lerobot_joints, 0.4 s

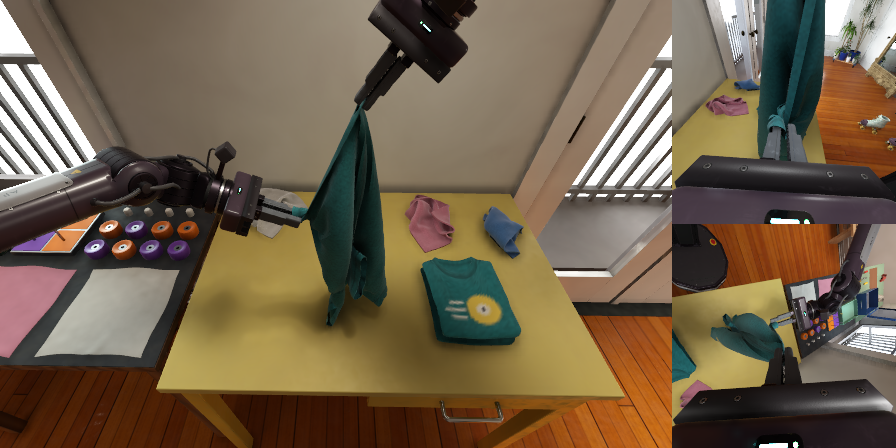R joints 137 26 -121 76 -49 62 -4, 564 -40 1345, 1 57 -82, 18 80 57, 2. L joints 87 52 -99 88 -28 46 59, 566 78 1117, 2 -91 -42, -100 -2 0, 8. Torso joints 820. Base. Head 0 45. Camera 139 1 1533, 70 0 -71, 0 -100 0
{"right_j1.pos": 137.4, "right_j2.pos": 25.6, "right_j3.pos": -120.8, "right_j4.pos": 76.0, "right_j5.pos": -48.6, "right_j6.pos": 62.2, "right_j7.pos": -4.1, "right_grip.pos": 2, "left_j1.pos": 87.3, "left_j2.pos": 52.0, "left_j3.pos": -98.6, "left_j4.pos": 87.6, "left_j5.pos": -27.7, "left_j6.pos": 45.7, "left_j7.pos": 59.2, "left_grip.pos": 7, "t1.pos": 819.8, "forward.pos": 0.0, "left.pos": 0.0, "turn_left.pos": 0.0, "pan.pos": 0.0, "tilt.pos": 45.1}

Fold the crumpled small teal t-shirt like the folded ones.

{"right_j1.pos": 137.4, "right_j2.pos": 25.6, "right_j3.pos": -120.8, "right_j4.pos": 76.1, "right_j5.pos": -48.6, "right_j6.pos": 62.2, "right_j7.pos": -4.1, "right_grip.pos": 2, "left_j1.pos": 87.5, "left_j2.pos": 52.1, "left_j3.pos": -98.7, "left_j4.pos": 87.5, "left_j5.pos": -28.0, "left_j6.pos": 45.9, "left_j7.pos": 59.1, "left_grip.pos": 18, "t1.pos": 819.9, "forward.pos": -0.1, "left.pos": 0.0, "turn_left.pos": 0.0, "pan.pos": 0.0, "tilt.pos": 45.1}
